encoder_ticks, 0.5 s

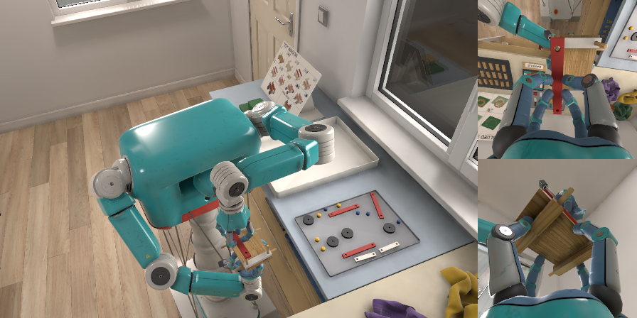R joints 43 1 -65 58 39 104 118, 384 0 303, -1 0 100, 100 0 1, 93, tips 0 -53 123, 39 0 123, 0 53 123, -41 0 124. L joints 110 24 -67 85 -72 98 -138, 382 -32 383, 2 -1 -100, -71 71 -2, 22, tips 0 18 122, 17 0 122, 0 -17 122, -18 0 122. Torso joints 473. Base. Camera 919 -254 1203, -66 31 -68, 48 88 -6
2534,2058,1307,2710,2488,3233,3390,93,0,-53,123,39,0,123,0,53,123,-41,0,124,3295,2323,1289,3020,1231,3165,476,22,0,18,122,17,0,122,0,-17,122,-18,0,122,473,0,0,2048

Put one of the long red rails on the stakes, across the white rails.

2534,2058,1307,2711,2487,3232,3390,78,0,-12,113,-10,3,93,0,-2,102,9,4,95,3281,2323,1281,3035,1220,3151,482,7,0,11,119,8,1,118,0,-7,117,-7,1,117,473,0,0,2048
